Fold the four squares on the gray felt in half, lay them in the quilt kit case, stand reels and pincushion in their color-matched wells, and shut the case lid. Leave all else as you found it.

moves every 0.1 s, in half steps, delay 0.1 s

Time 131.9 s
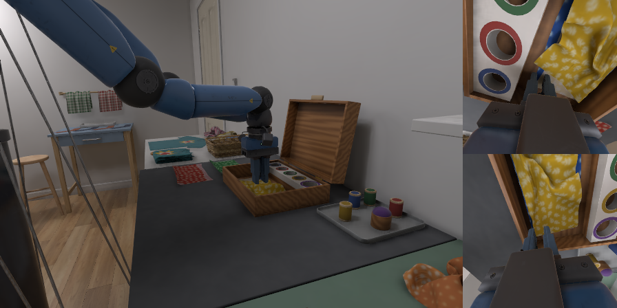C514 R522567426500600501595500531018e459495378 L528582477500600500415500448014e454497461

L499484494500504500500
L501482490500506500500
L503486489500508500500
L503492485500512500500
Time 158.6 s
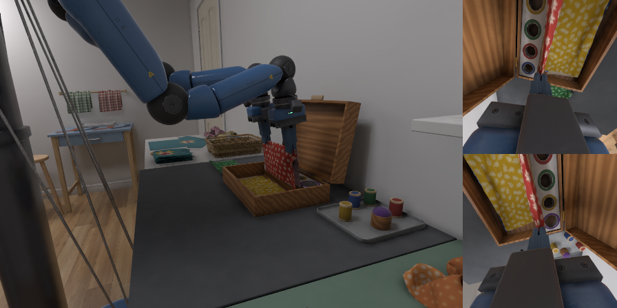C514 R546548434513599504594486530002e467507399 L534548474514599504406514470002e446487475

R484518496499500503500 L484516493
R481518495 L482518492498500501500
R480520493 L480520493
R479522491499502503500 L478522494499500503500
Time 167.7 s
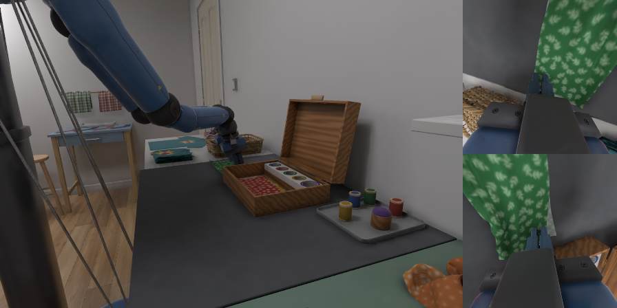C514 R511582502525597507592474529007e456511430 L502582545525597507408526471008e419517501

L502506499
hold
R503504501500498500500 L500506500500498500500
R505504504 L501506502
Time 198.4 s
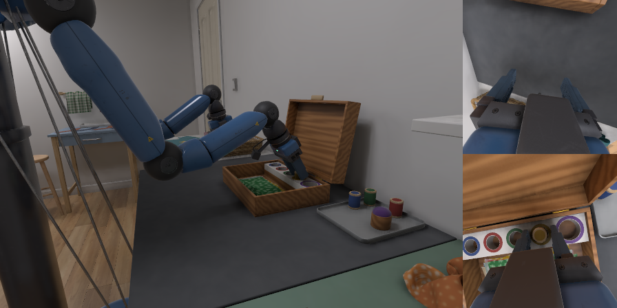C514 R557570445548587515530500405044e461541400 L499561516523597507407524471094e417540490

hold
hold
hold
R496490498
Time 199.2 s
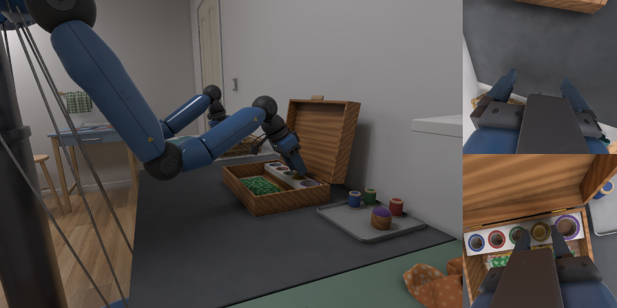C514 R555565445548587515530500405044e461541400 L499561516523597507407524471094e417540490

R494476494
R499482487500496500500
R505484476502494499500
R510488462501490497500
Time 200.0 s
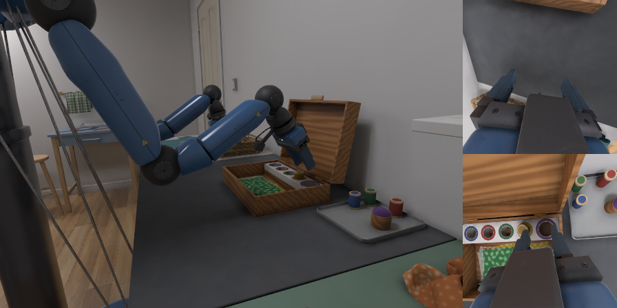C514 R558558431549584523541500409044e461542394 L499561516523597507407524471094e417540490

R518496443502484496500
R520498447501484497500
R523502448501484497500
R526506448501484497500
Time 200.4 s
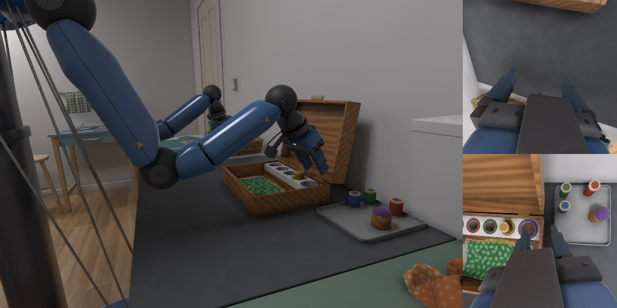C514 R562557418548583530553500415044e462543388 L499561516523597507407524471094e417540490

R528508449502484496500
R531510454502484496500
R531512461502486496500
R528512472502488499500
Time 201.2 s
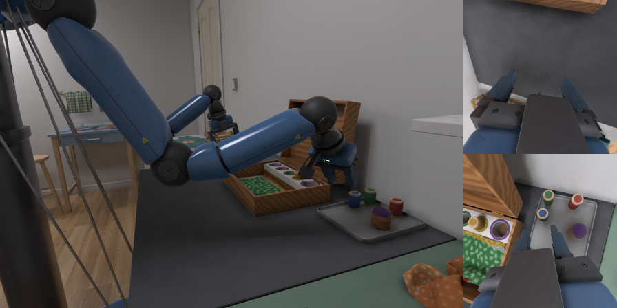C514 R574563405544580541569500427044e471538381 L499561516523597507407524471094e417540490

R531518514
R526516513502496499500
R520512511
R512506505
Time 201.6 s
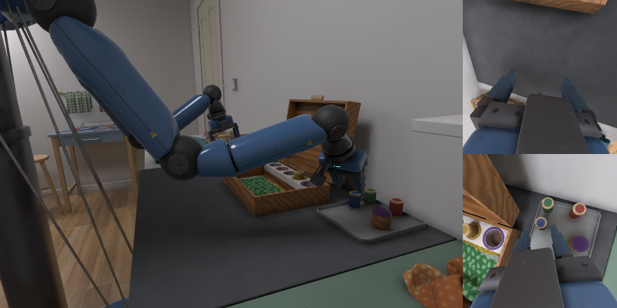C514 R581567408543579544571500430044e476535382 L499561516523597507407524471094e417540490

hold
hold
hold
R502506503
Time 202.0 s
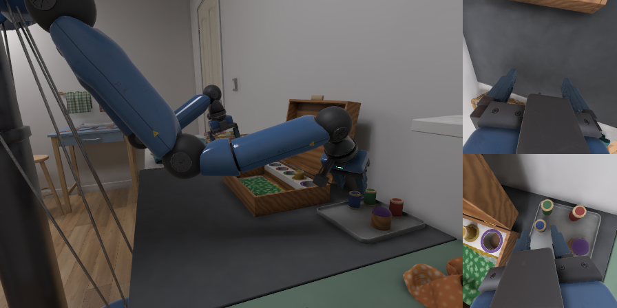C514 R582567408543579544571500430044e478534382 L499561516523597507407524471094e417540490

R507514508
R510518510
R513520511
R513520511
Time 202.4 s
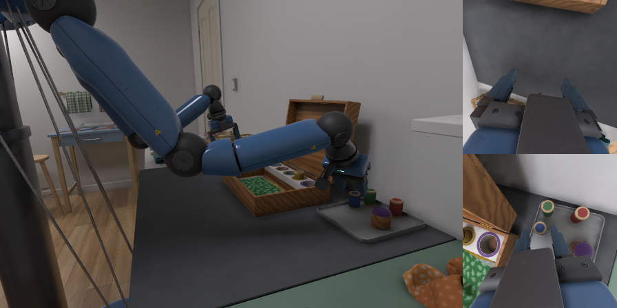C514 R584570410543579544571500430044e479534382 L499561516523597507407524471094e417540490

R511518512
R509516508
R506512506
R505506504
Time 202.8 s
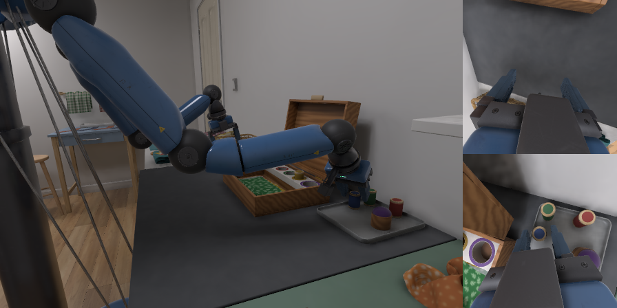C514 R586575412543579544571500430044e481532383 L499561516523597507407524471094e417540490

hold
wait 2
R497500499500500500497
hold
hold
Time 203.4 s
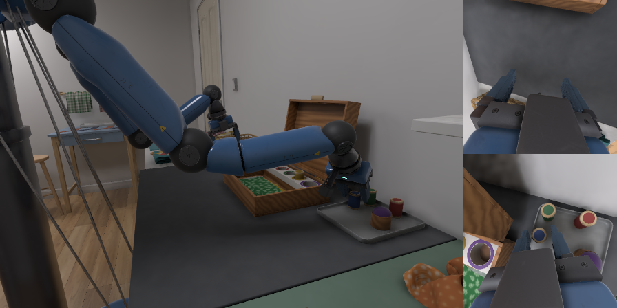C514 R586575413543579544571500430044e481532384 L499561516523597507407524471094e417540490

hold
R500498500500500500497
R500498500500500500497
hold
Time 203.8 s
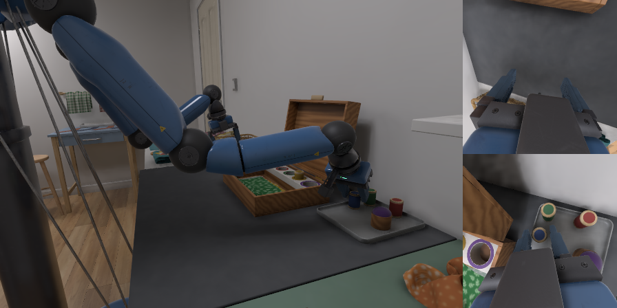C514 R586575413543579544571500430041e481532384 L499561516523597507407524471094e417540490

R500500500500500500497
hold
R500500500500500500497
hold
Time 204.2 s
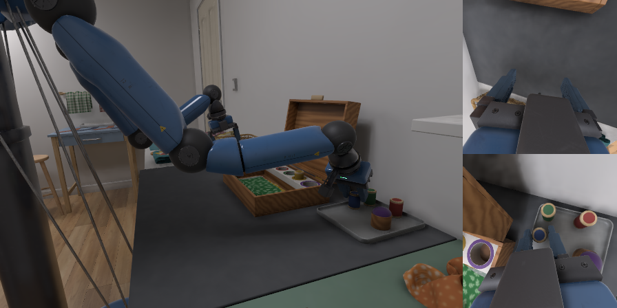C514 R586575413543579544571500430035e481532384 L499561516523597507407524471094e417540490

R500498500500500500497
hold
R500498500500500500497
hold
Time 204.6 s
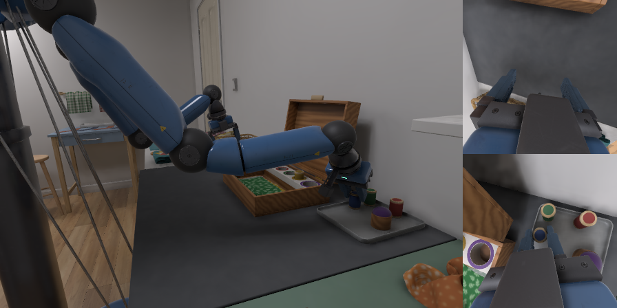C514 R587575413543579544571500430029e481532384 L499561516523597507407524471094e417540490

hold
R497500499500500500497
hold
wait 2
R498490497
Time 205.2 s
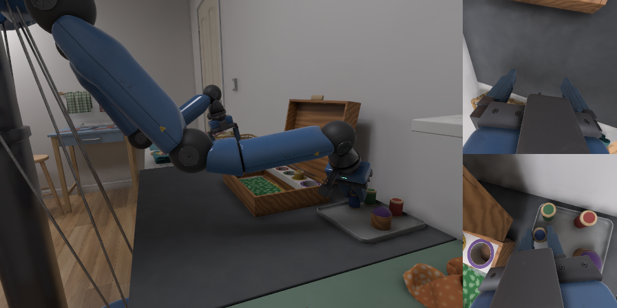C514 R586575413543579544571500430029e481532384 L499561516523597507407524471094e417540490

R494480494
R493474492
R491472492500502500500
R489470493
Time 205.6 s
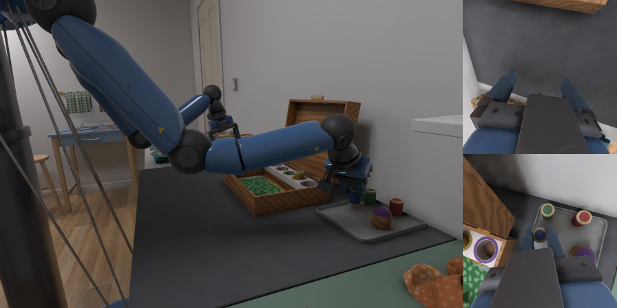C514 R585571411543579544571500430029e481532383 L499561516523597507407524471094e417540490

R487472494500502500500
R481472495500504500500
R474474499500506500500
R466474501500506500500
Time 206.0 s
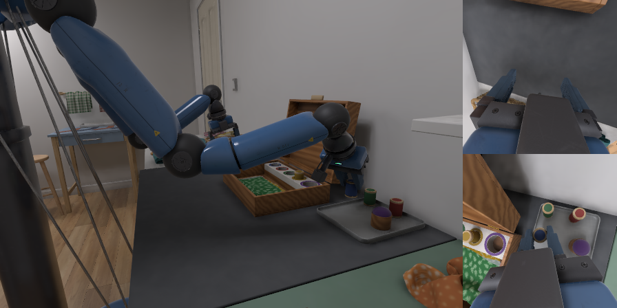C514 R581565410545579542569500428029e478534383 L499561516523597507407524471094e417540490

R461474504500508500500
R457476509500512500500
R454478513500512500500
R459480517500512500500
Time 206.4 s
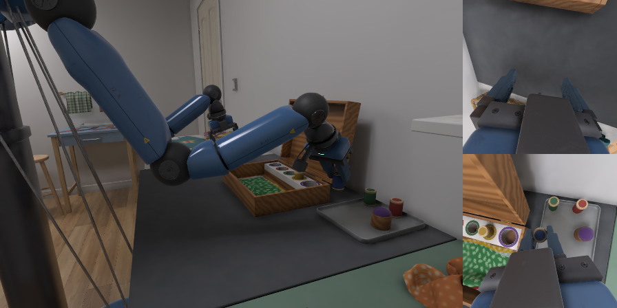C514 R573559411548579539563500422029e470539384 L499561516523597507407524471094e417540490

R465484523500512500500
R468488532500512500500
R467492542501512502500
R466492557501514502500
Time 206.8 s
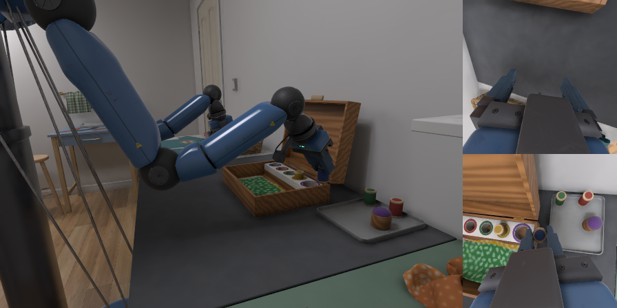C514 R565556418551579534555500417029e463542386 L499561516523597507407524471094e417540490

R464492569500514500500
R463492579500514500500
R460494583500514500500
R465496583500512500500
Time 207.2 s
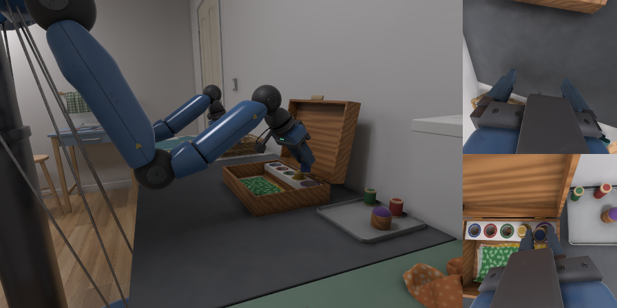C514 R557554433554579528546500411029e458544392 L499561516523597507407524471094e417540490

R469496583502510499500
R472498583502510499500
R475502584500510500500
R477504587500508500500
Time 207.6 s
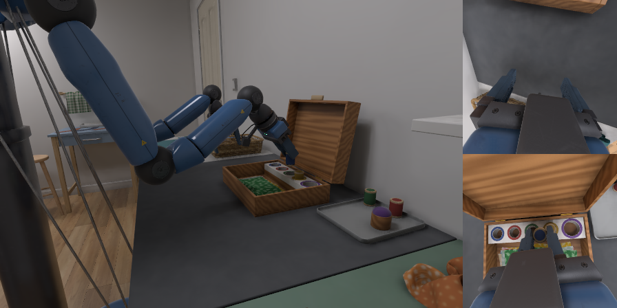C514 R550554452557579523538500407029e456543399 L499561516523597507407524471094e417540490

R479504591501508502500
R481508587501508502500
R483508579500506500500
R487508565
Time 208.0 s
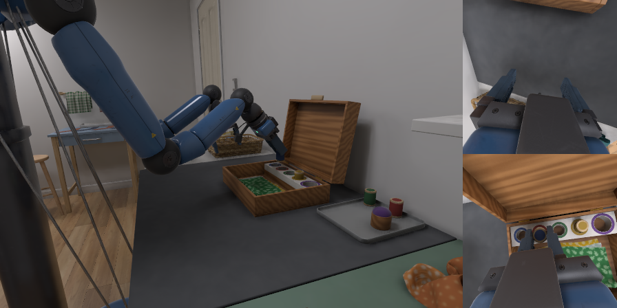C514 R546556471558579519532500405029e457540409 L499561516523597507407524471094e417540490

R491508549500502500500
R494512534
R497514523
R498516517
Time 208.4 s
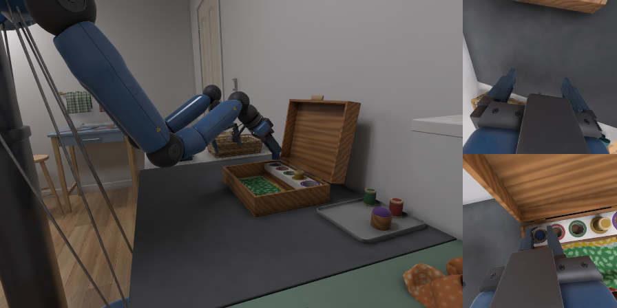C514 R544558482559579518530500405029e458537415 L499561516523597507407524471094e417540490

R497516515
R498514513
R501510509
R500506504
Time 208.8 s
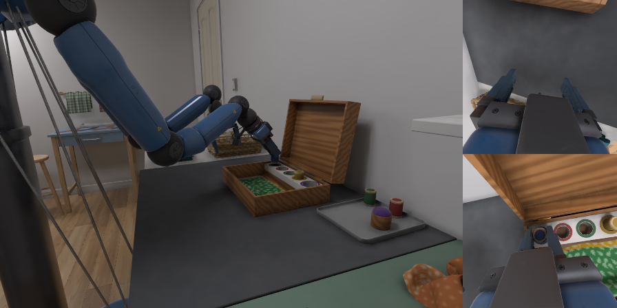C514 R544562485558579518530500405029e458537416 L499561516523597507407524471094e417540490

hold
hold
R499502498
R500504500
R500508500
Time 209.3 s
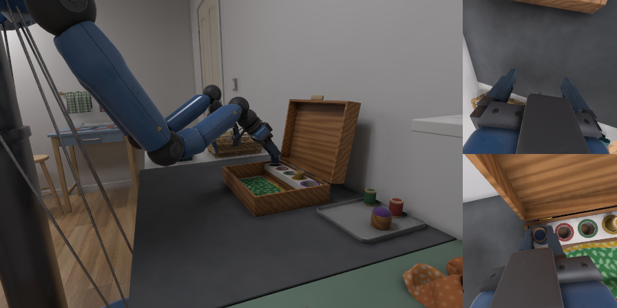C514 R544562485558579519530500405029e458537417 L499561516523597507407524471094e417540490

R500508500
R500510500
R500510500
R500510500
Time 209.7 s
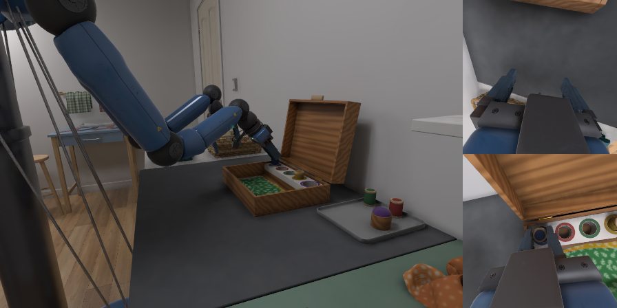C514 R544564485558579519530500405029e458537416 L499561516523597507407524471094e417540490

R499510498
R499510498
R500510500
R500510500
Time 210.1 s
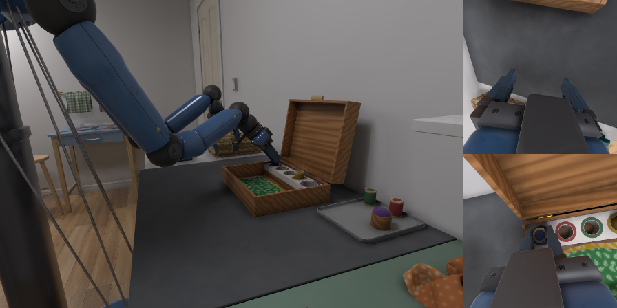C514 R544567485558579519530500405029e458537416 L499561516523597507407524471094e417540490

R500510500
R500506500
R500504500
hold
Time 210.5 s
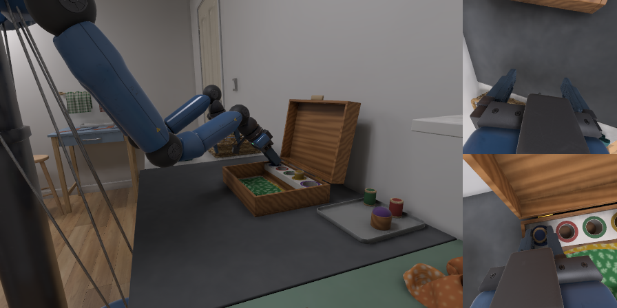C514 R544569485558579519530500405029e458537416 L499561516523597507407524471094e417540490

hold
R499502498500500500508
hold
hold
hold
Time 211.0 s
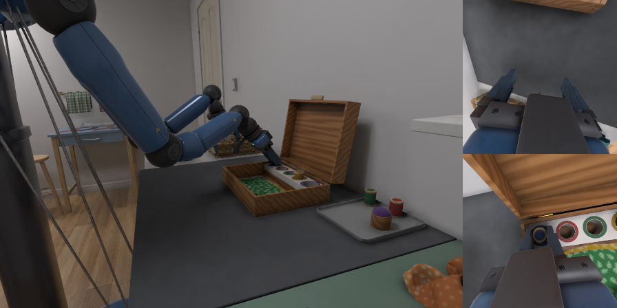C514 R544569485559579519530500405036e457538416 L499561516523597507407524471094e417540490

hold
hold
R496488500
R493478500
R491472496
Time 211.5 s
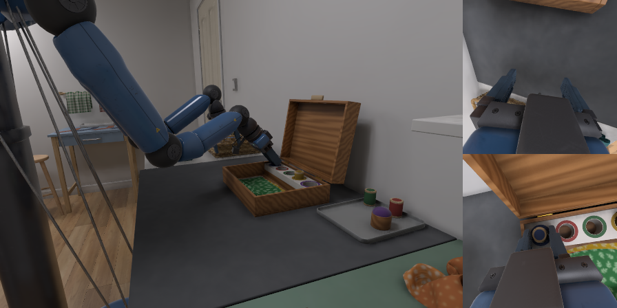C514 R544569485558579519530500405037e457538416 L499561516523597507407524471094e417540490

R491470496
R491472496
R492476493
R495482484
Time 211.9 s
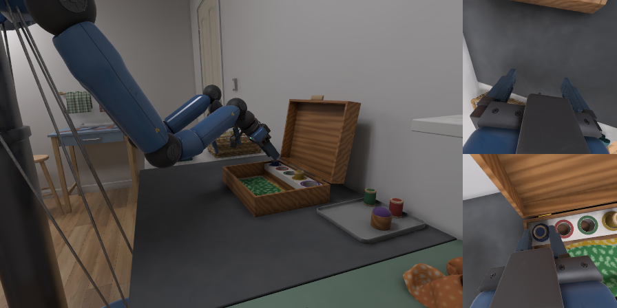C514 R542562484559579519530500405037e457538416 L499561516523597507407524471094e417540490

R503484468500498500504
R510486446
R515488426500496500505
R522488414500494500500
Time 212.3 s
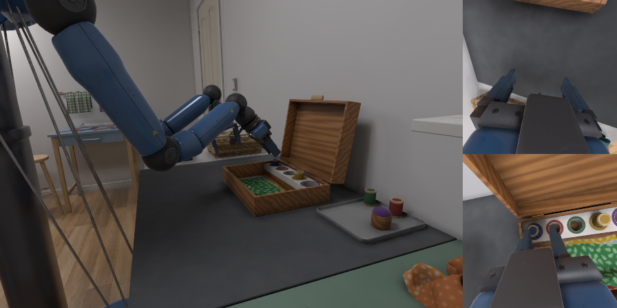C514 R542559477558579519531500405041e456540412 L499561516523597507407524471094e417540490

R525490407500494500500
R527494406500492500500
R526496409500492500500
R529498414499492498503
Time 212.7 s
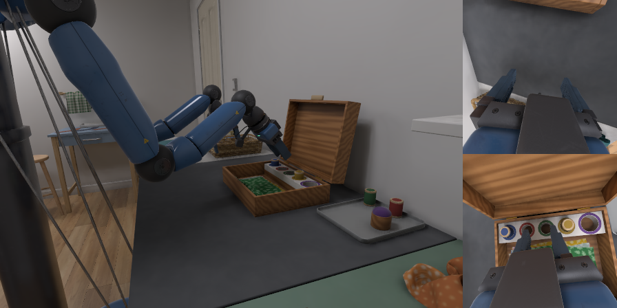C514 R547557457557579523537500407042e455543401 L499561516523597507407524471094e417540490

R530500416497490499500
R533502414498488501500
R537502412500486500500
R538502413500484500500
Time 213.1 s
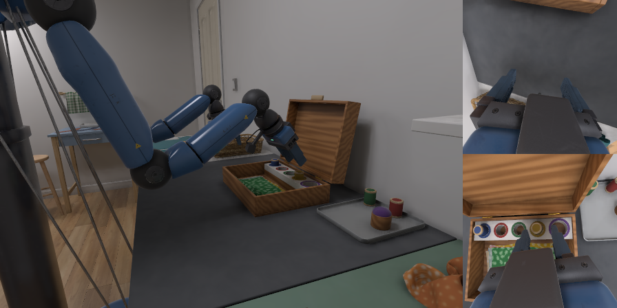C514 R554557438555579527544500410045e455545394 L499561516524597507407524471094e417540490

R538504418500484500500
R538504425500484500500
R538502434500484500500
R540504445499486498500
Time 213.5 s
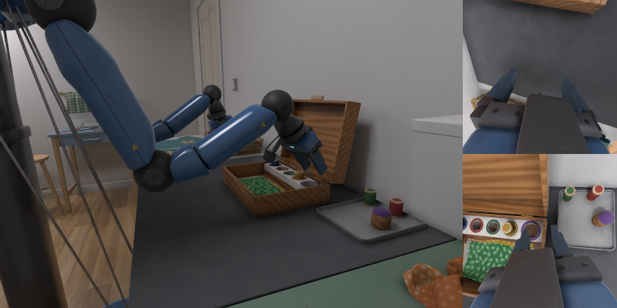C514 R562558420551579534555500417045e460544387 L499561516523597507407524471094e417540490

R545508453501486497500
R553512460502486499500
R560512468500486500500
R558512480499488498500
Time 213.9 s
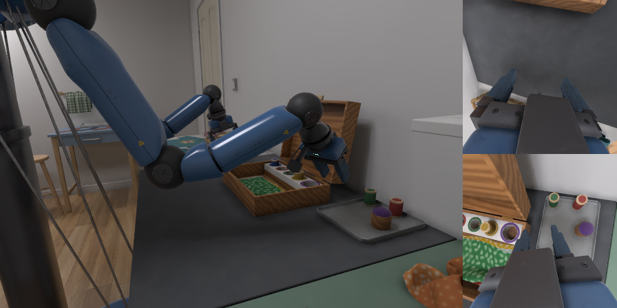C514 R572559409547578540564500423045e469540383 L499561516524597507407525471094e417540490

R551514492501490497500
R545514506502492499500
R541514515500494500500
R540516521499494498500
